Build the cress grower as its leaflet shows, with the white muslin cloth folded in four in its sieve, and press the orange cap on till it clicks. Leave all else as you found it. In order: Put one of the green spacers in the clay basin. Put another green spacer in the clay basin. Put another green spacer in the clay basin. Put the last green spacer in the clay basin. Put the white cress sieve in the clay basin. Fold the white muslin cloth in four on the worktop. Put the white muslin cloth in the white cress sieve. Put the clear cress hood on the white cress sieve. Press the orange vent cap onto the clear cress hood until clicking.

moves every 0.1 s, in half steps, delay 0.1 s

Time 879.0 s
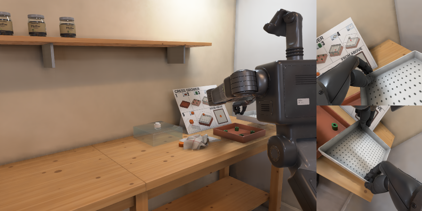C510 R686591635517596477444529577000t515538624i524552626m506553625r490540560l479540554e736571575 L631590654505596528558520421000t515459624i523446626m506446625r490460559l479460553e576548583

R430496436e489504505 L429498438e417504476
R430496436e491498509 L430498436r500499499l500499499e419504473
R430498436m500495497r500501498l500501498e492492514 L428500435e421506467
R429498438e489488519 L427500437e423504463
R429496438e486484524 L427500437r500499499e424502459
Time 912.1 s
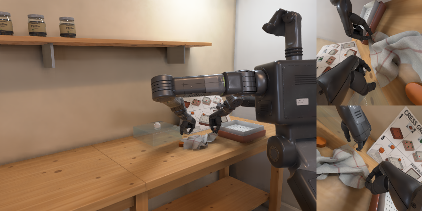C510 R577599591500600501438499579000t516540623i517554624m506545563r490543556l478542551e670558593 L536600594481592534413500452024t514480624i516426626m506457574r490460566l479460559e503525499

L507500500490508493500
L506498499t500499500i500501500
L504498498498502499500
Li500501500
Lt501499501i500502500
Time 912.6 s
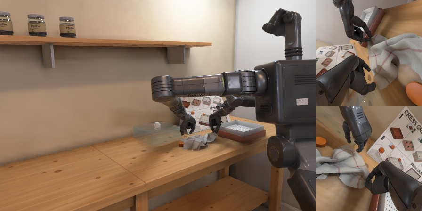C510 R577599591500600501438499579000t516540623i517554624m506545563r490543556l478542551e670558593 L537601593486595529410500456024t514480624i515426626m506457574r490460566l479460559e503526502

hold
L501504498i500501500
L501520498t500499500
L501530498
L501528498501500498500
L502520497
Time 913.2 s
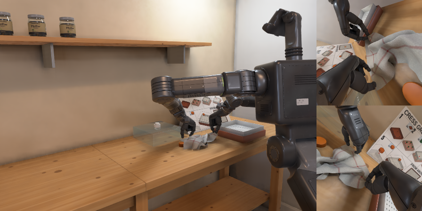C510 R577599591500600501438499579000t516540623i517554624m506545563r490543556l478542551e670558593 L537605594486595529410500456022t515479625i515428626m506457574r490460566l479460559e503527503

L502514497
L503508500
hold
hold
hold
Lt501498500i500503500
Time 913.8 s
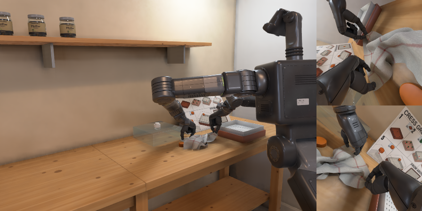C510 R577599591500600501438499579000t516540623i517554624m506545563r490543556l478542551e670558593 L537607593486594530410501456022t514479624i515428626m506457574r490460566l479460559e503527504

Lt501492500i500508500
Lt501488500i501512500
L501508498t501487500i501513500
L501508498t501491500i500507500
Lt501495500i501508499
Lt501496499i501510498
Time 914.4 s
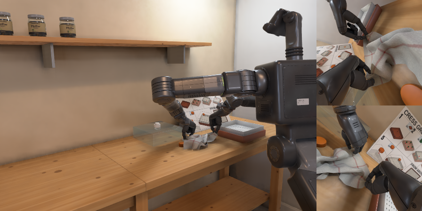C510 R577598591500600501438499579000t516540623i517554624m506545563r490543556l478542551e670558593 L537607594487594530410502456006t514468625i515436627m506457574r490460566l479460559e503527504

Lt502487496i503518495m500500498r500500497l500500498
Lt503482493i504522492m500500497
Lt502488495i503515494m500500497r500500497l500500497
Lt501494498i502509497m500500497r500500497
Lt500495499i501507498m500500497r500500497l501499498
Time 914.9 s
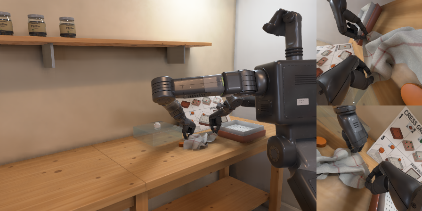C510 R577599591500600501438499579000t516540623i517554624m506545563r490543556l478542551e670558593 L537607594487594530410502456000t516461623i517446624m506456571r490460563l479460557e503528504

Lt500496499i500506498m500500497r500500497l501499498
Lt500497499i500505498m500500497r500500497l500499498
L501504496t500495499i501507498m500500497l500500498
L501500496t500494498i501508497m500500497r500499497l500500498
L500490497t501494498m500500497l500499498
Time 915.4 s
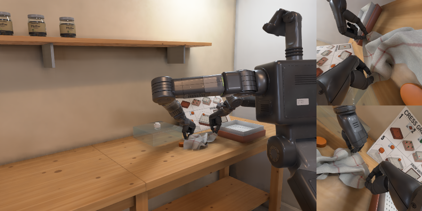C510 R577599591500600501438499579000t516540623i517554624m506545563r490543556l478542551e670558593 L537607594487594530410502456000t515461623i516446625m506456567r490460559l479459553e503528504

L500474497m500500497
L501458498t500495499i501507498m500499498r500499499l500499499
L504452498t500498500i501504499r499498499
L504462498t500499500i500503499m500500501r499499501l500501501
Lt500498500m500500503r500500502l501501502
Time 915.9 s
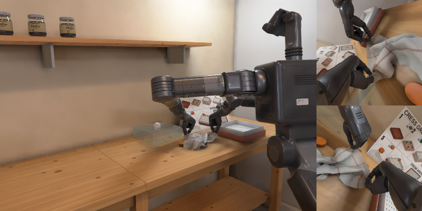C510 R577598591500600501438499579000t516540623i517554624m506545563r490543556l478542551e670558593 L537600593487595530410501456000t515461624i517447625m506455563r490458557l478458551e503526502

hold
Lm500500503r500501502l501501502
hold
L503496500
hold
hold
L501498498
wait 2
R501482498 L501482498
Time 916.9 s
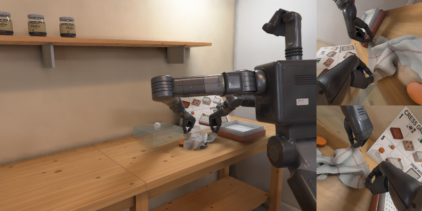C510 R577599591500600501438499579000t516540623i517554624m506545563r490543556l478542551e670558593 L537599593487595530410501456000t515462624i516447625m507456567r490459560l479460554e503526501

R501466498e492470511 L501464498
R500458500500494500500e496452519 L502456497498500499500
R500460500502484501500e501456520 L502460494496500499500
R498456499503474500500e507462517 L500458490494498498500
R497450498503468500500e509454519 L499452487494498498500
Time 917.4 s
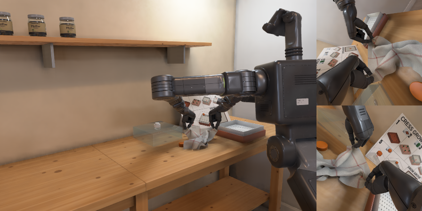C510 R577592591499600501434499575000t516540623i517554624m506545563r490543556l478542551e670551596 L537592593487595528410501456000t515462624i516447625m507456567r490459560l479460554e503524499

R494442498504464501500e510438521 L499442484495498497500
R494442498503462502500e511440520 L500442483493498495500
R494442498503462502500e512438518 L499442484492498497500
R494442498503462502500e511434515 L500444486492498497500
R494440498504462501500e509430511 L499442484492498497500
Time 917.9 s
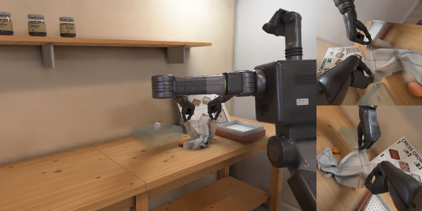C510 R575578591498600504414496551000t515540623i517554624m506545563r490543556l478542551e673537601 L536579589489597523411501454000t515462624i516447625m507456567r490459560l479460554e503523495

R494440501503462500500e511432508 L497442483493498495500
R494440498503462500500e507446505 L497442483493498495500
R493442500503462502500e503464502 L498442482491498496500
R493444500503462502500e500474500 L498444482492498497500
R493444500503464502500e497466498 L498446479492498497500
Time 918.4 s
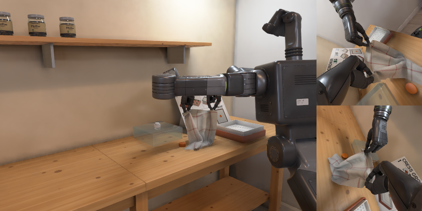C510 R573564591496600507402495520000t515540623i517554624m506545563r490543556l478542551e675522603 L535565585492598516412501453000t515462624i516447625m507456567r490459560l479460554e504522493

R491446499504464501500e492458494 L497448476492498497500
R490448498503464500500e490458493 L497448476492498497500
R488448499503464500500e482456490 L497448473493498495500
R488450499503464502500e482464490 L497450473493498495500
R488448499503464502500e481468489 L497450473492498497500
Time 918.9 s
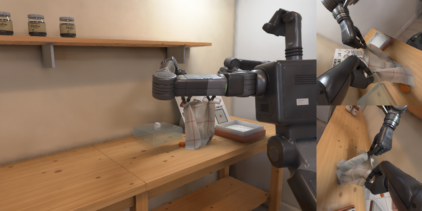C510 R570551592494599508401495488000t515540623i517554624m506545563r490543556l478542551e674512602 L534552579495599510413501451000t515462624i516447625m507456567r490459560l479460554e504521491

R490450500504466501500e475472487 L497450473492498497500
R490450500504466501500e471472485 L497450473492500497500
R488448499504464501500e467474481 L497448473492498497500
R490450498503464500500e466474479 L497452473492498497500
R491454499503468500500e464474478 L497454476495498497500
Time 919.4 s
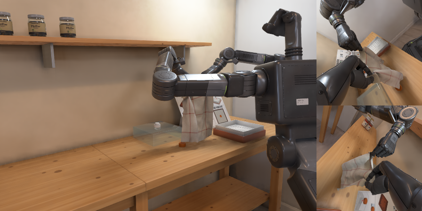C510 R566538592490599509410495458000t515540623i517554624m506545563r490543556l478542551e668504598 L532539572498600504414500450000t515462624i516447625m507456567r490459560l479460554e504521491

R493462500503474502500e469478481 L499462480495500497500
R496470499502480501500e475486483 L500470486
R500482500e484490489 L501484491497500500500
hold
R501498498502500501500
